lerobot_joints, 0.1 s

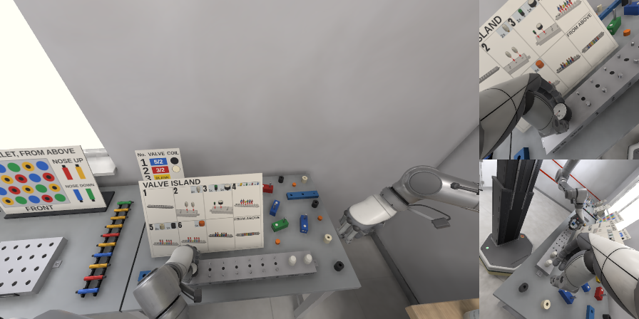R joints 51 76 -66 121 112 -59 -68, 459 -266 204, 0 -1 -100, -37 93 -1, 19, tips 16 33 134, 26 68 136, 7 67 135, -11 43 71. L joints -25 24 -39 132 -23 -70 46, 327 212 56, 0 1 -100, -100 -10 -1, 35, tips 14 -24 134, 26 -75 136, 6 -75 136, -11 -44 71. Torso joints 914. Base. Head 11 43. Camera 135 14 768, 72 13 -68, 18 -98 0
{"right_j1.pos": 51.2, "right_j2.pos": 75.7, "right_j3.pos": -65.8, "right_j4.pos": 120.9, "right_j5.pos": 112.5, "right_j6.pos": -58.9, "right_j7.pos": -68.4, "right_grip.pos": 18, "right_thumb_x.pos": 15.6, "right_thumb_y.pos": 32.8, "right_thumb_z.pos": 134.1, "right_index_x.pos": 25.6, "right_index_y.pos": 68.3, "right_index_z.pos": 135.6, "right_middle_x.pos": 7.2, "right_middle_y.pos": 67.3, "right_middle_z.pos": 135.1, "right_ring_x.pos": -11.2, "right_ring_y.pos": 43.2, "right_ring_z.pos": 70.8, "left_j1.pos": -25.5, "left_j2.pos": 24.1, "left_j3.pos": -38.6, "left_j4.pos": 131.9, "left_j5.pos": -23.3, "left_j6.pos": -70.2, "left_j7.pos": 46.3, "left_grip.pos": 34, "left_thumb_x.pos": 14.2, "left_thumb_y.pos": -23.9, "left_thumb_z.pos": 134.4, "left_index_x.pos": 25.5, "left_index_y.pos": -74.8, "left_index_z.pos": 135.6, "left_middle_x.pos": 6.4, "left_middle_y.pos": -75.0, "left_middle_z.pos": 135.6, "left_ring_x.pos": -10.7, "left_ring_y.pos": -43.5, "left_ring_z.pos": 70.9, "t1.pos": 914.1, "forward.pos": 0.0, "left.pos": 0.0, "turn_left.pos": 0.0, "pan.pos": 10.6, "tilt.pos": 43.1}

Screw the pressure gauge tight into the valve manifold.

{"right_j1.pos": 51.3, "right_j2.pos": 75.7, "right_j3.pos": -65.8, "right_j4.pos": 120.9, "right_j5.pos": 112.4, "right_j6.pos": -58.9, "right_j7.pos": -68.4, "right_grip.pos": 18, "right_thumb_x.pos": 15.2, "right_thumb_y.pos": 33.0, "right_thumb_z.pos": 134.1, "right_index_x.pos": 26.1, "right_index_y.pos": 68.1, "right_index_z.pos": 135.2, "right_middle_x.pos": 7.2, "right_middle_y.pos": 67.6, "right_middle_z.pos": 134.8, "right_ring_x.pos": -11.3, "right_ring_y.pos": 43.3, "right_ring_z.pos": 70.5, "left_j1.pos": -24.0, "left_j2.pos": 30.9, "left_j3.pos": -39.4, "left_j4.pos": 133.3, "left_j5.pos": -15.9, "left_j6.pos": -65.5, "left_j7.pos": 41.4, "left_grip.pos": 17, "left_thumb_x.pos": 16.2, "left_thumb_y.pos": -45.9, "left_thumb_z.pos": 128.4, "left_index_x.pos": 24.5, "left_index_y.pos": -64.8, "left_index_z.pos": 132.6, "left_middle_x.pos": 6.4, "left_middle_y.pos": -65.0, "left_middle_z.pos": 131.6, "left_ring_x.pos": -10.7, "left_ring_y.pos": -43.5, "left_ring_z.pos": 68.0, "t1.pos": 914.2, "forward.pos": 0.0, "left.pos": 0.0, "turn_left.pos": 0.0, "pan.pos": 10.6, "tilt.pos": 43.1}
